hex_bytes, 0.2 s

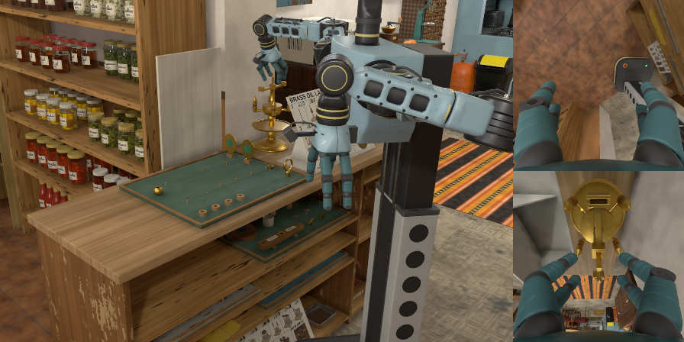R 78 456 2163, 21 94 26, -75 -1 66, 56, tips 18 -36 131, 19 36 131, -19 36 131, -19 -35 131. L 143 416 956, 0 100 0, -16 0 99, 112, tips 19 66 131, 19 -66 131, -19 -66 131, -19 66 131. Base. Camera 751, 1 37 93, 100 -1 0

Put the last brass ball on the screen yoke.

8627F56B37EB8037C9803800800800800800800800800800800800800800800800800800800000800800800800800800800800800800800800800800800
